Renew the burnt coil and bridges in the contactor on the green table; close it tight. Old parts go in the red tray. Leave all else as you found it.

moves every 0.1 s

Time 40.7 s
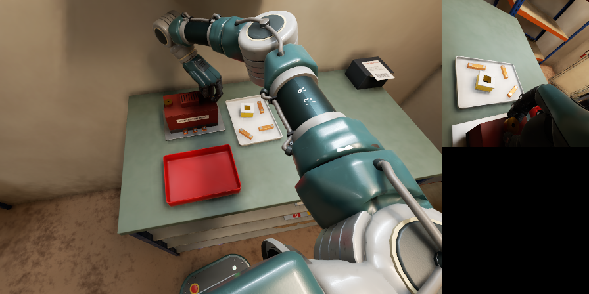C558 R495626379500600500586500450021t515528625i524564626m506564625r490540566l479539560e525558332 E476557

R500499498500496500500t501507498i499499499m500498499r500500497l501500497
R500499498500477500500t501510497i499497498m500497498
R500498498500455500500e519479502
R500498498501444500500i500495499m500495498r500500497l501500497
R500498498501442500500t499508498
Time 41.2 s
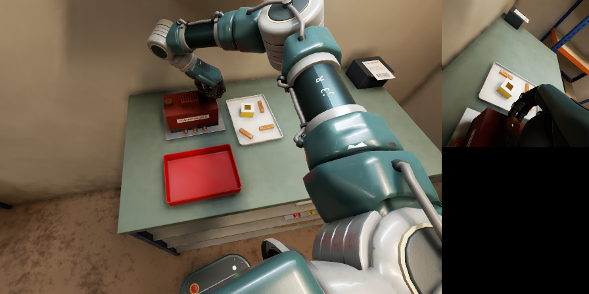C558 R495626379500600501599500513020t517530624i523564625m506564625r490540562l479539556e533550333 E476557

R500498499500442500500r500500497e534480499
R500498499500441499500t498509498r500501497l500500498
R500498499500441499500e541485495
R500498499500442500500i499498499m500496499r500501497l500501498
R500498499500442501500e554504490
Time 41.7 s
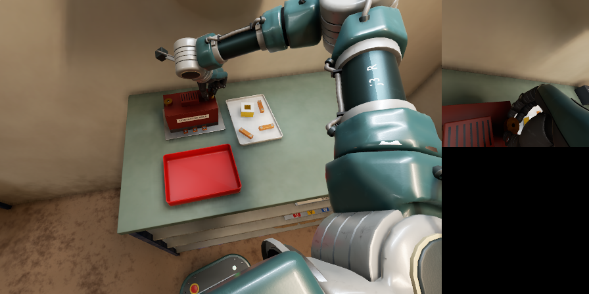C558 R494626379500600500546500589019t516529624i524563625m506564625r490541558l479539553e554542331 E476557

R500498499501442501500
R500498500501445501500i500497499r500501498l500501499
R499498500501448500500e534500487
R499497500501456500500
R499497500500465501500
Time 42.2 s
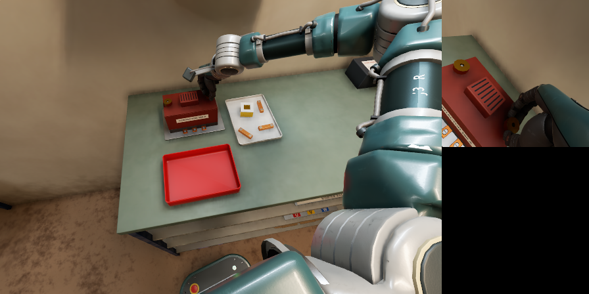C558 R494626378501600500447500585019t516530624i524563625m506564625r490542556l478541551e574543325 E476557

R499498501500471501500t497510497i499496499m500494498r500501500l500501499
R499498501500473501500
R499497501500479501500
R499497501500489501500
hold
